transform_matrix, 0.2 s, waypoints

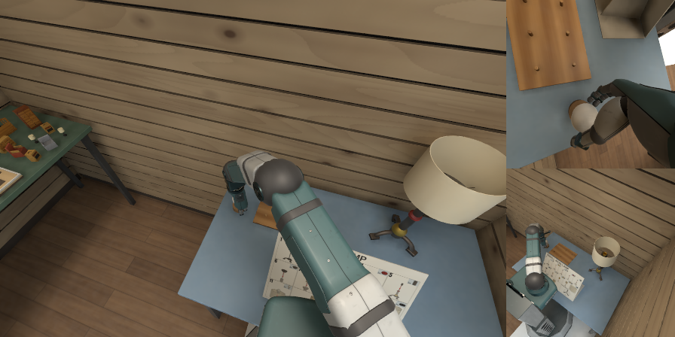R 508 427 822, 48 35 -80, -65 -48 -60, 73, tips 15 3 125, 24 90 126, 7 91 125. Base. Camera 12 197 1692, 60 20 -78, 32 -95 0
matrix: 0.592 -0.646 0.482 0.508 -0.806 -0.475 0.353 0.427 0.001 -0.597 -0.802 0.822; gripper: 0.073; thumb: 0.015 0.003 0.125; index: 0.024 0.090 0.126; middle: 0.007 0.091 0.125
base: 0.000 0.000 0.000

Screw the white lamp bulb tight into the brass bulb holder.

matrix: 0.593 -0.646 0.481 0.508 -0.805 -0.476 0.353 0.428 0.001 -0.597 -0.802 0.818; index: 0.024 0.091 0.126; middle: 0.007 0.091 0.126
